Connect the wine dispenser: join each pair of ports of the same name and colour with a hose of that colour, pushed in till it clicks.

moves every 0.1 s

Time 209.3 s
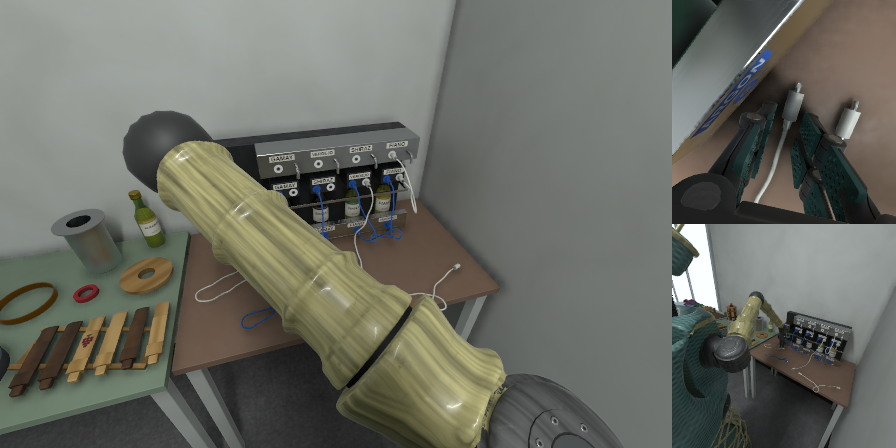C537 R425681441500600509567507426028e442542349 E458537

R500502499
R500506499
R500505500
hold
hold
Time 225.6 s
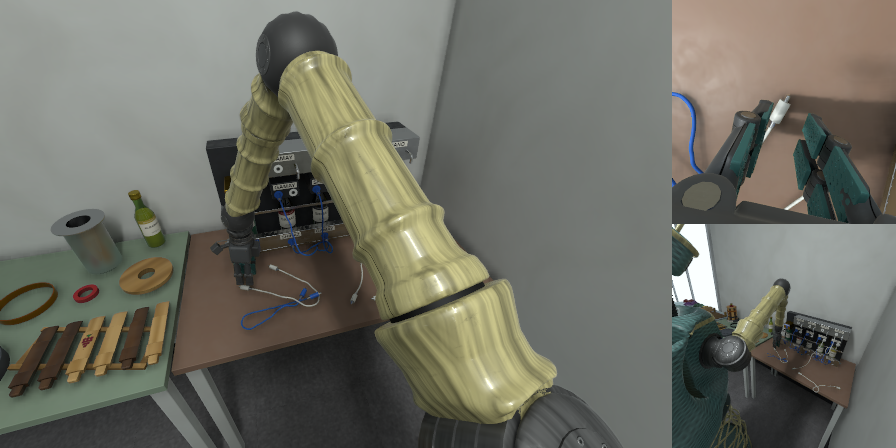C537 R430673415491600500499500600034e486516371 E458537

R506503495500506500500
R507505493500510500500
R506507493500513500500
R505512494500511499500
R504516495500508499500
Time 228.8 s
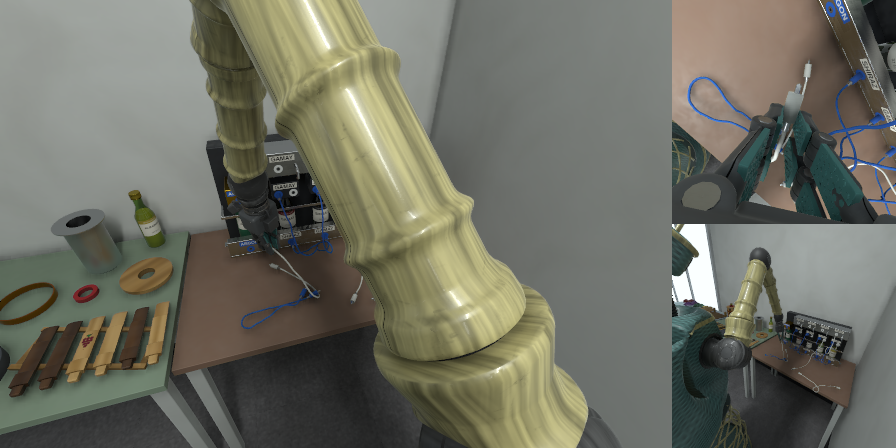C537 R454634410504598521562481576014e479481335 E458537

R526462512506519494500
R526464516506519493500
R527472522506518493500
R527480529505518493500
R526493534505519493500
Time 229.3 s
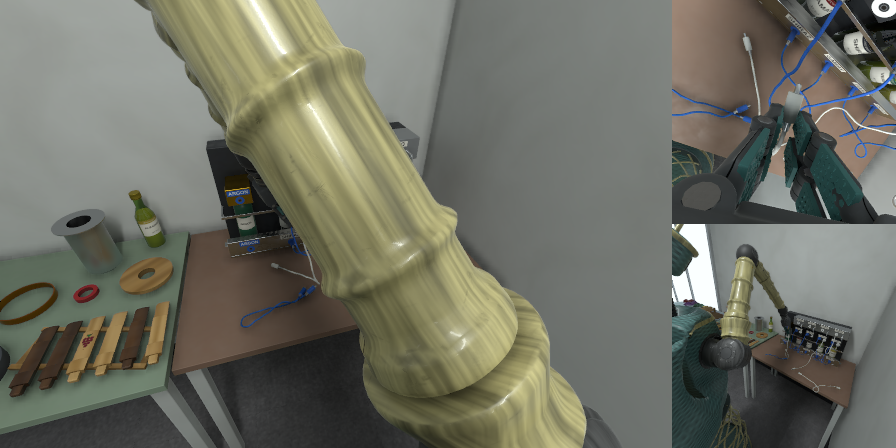C537 R469619422523594525581467548014e469480321 E458537

R522505537505518493500
R510513533504516493500
R499516529503513494500
R491513532502509496500
R487508536501505498500
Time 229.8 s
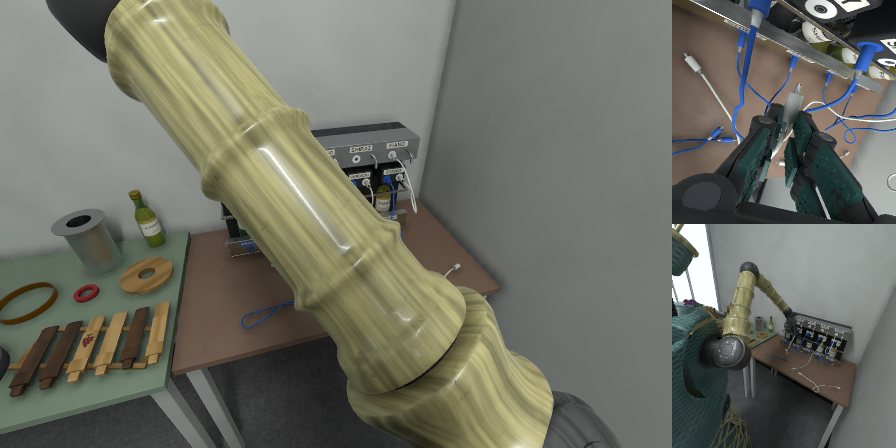C537 R471625440538590522587457525014e455498331 E458537

R490505533501502499500
R493504525
R495501515501500500500
R497500507
R499500502
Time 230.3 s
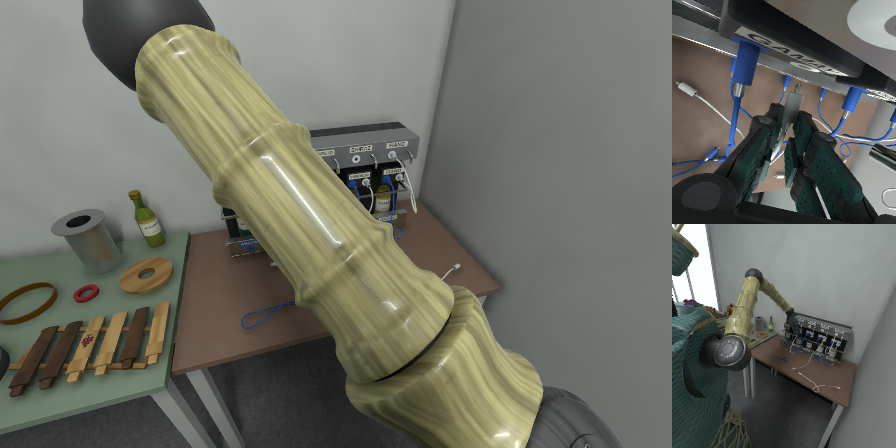C537 R468626450539589522587456524014e454506338 E458537

R500500501
hold
hold
R499500504
R497500508
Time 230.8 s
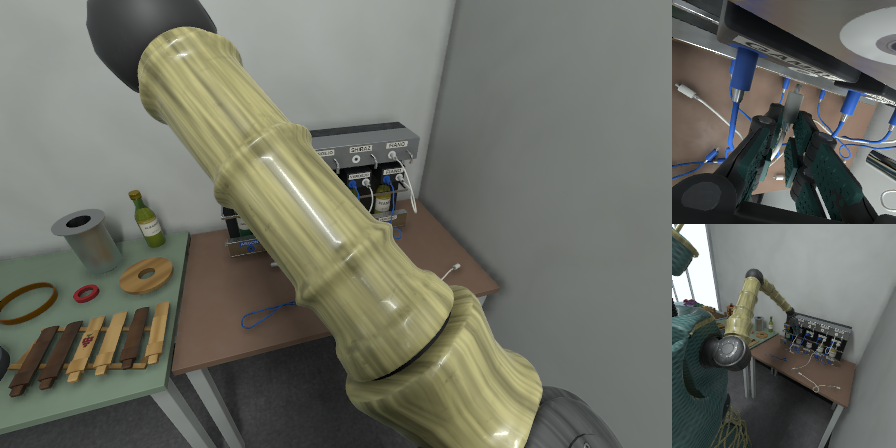C537 R468626451539589522587456524014e454507339 E458537

R497500509
R498500507
R497498507
R497498508501499500500
hold
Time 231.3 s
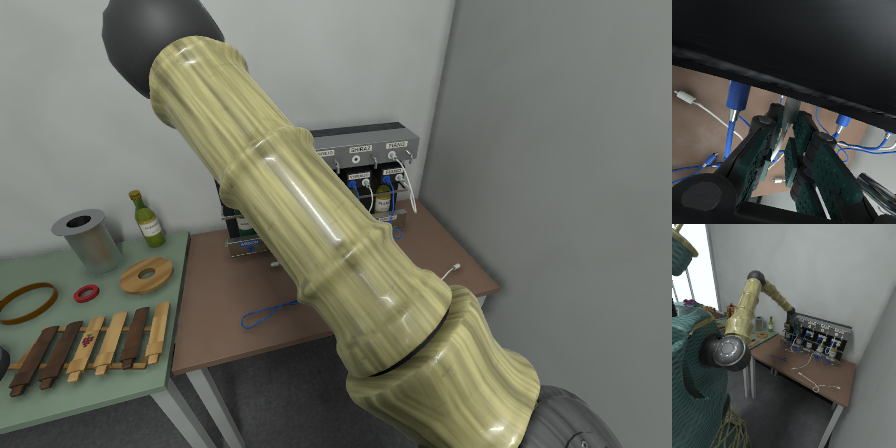C537 R467626455539589522586456524014e455509342 E458537

R498500505
hold
hold
R498500506502499501500
R497499508
R496499511
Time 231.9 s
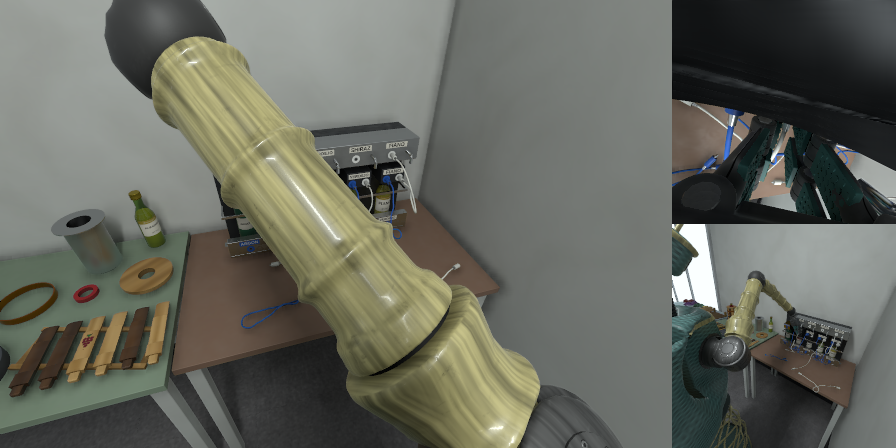C537 R467626456539589522587456524014e455509343 E458537

R496499511502499500500
hold
hold
R497500511
hold
R497500510
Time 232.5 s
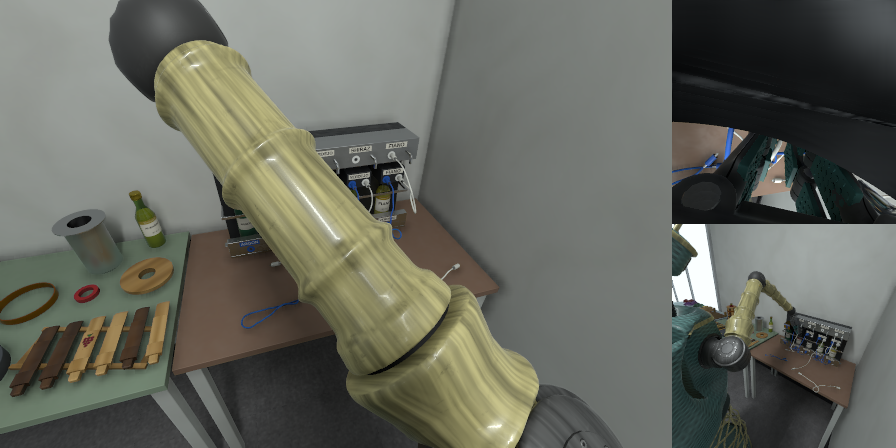C537 R466626456540589521586456524014e455510344 E458537

R499500504503499501500
R501500498502499501500
R501500496501499500500
R500500496500500500500
hold
R500499497
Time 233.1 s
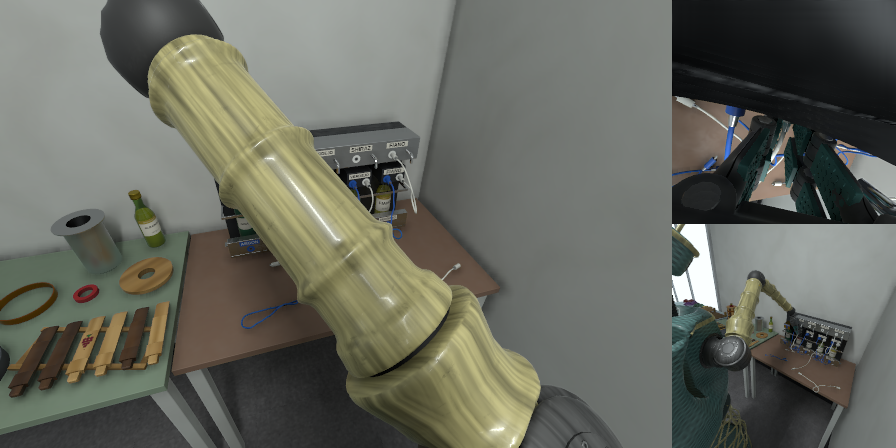C537 R467626455539589523587456524014e455508342 E458537

R500499497499500500510
hold
hold
hold
R500499498
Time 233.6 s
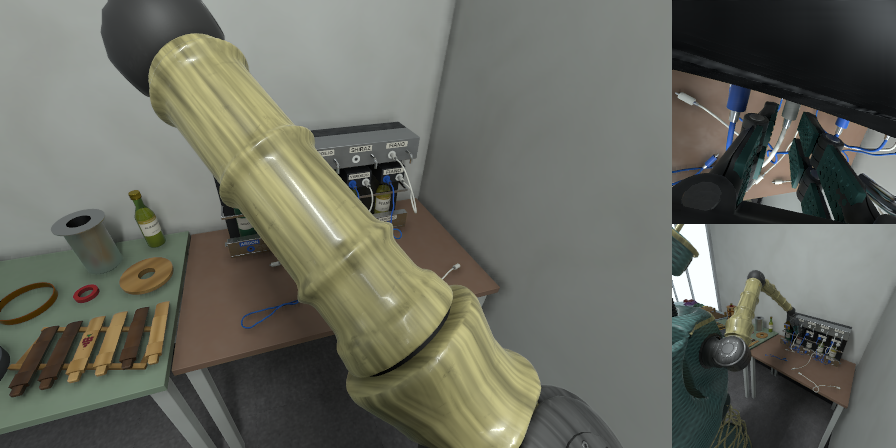C537 R467626455539589522587456524024e455508342 E458537

R498493492e495496491
R496486483e494489482
R495482469500499500500
R495481458499496500510
R495483452497491502500
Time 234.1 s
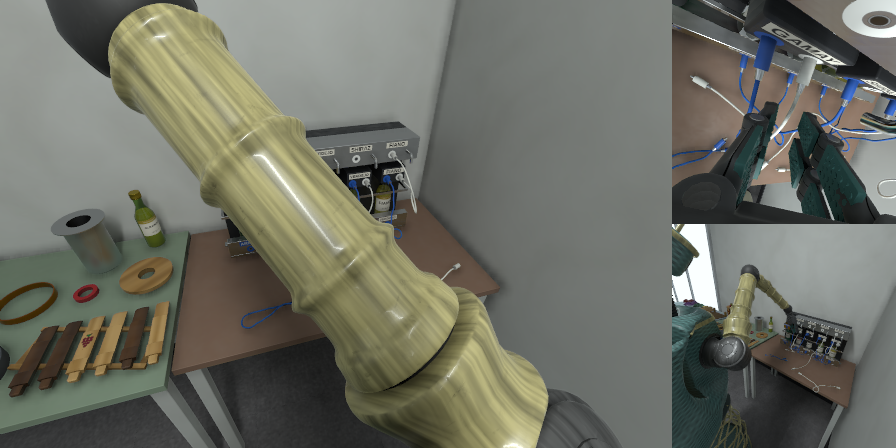C537 R465619442538590523586457527025e453500330 E458537

R493489450495487503500
R486499455493482503500
R476509462492479503500
R468519473491478503500
R464525483491477503500
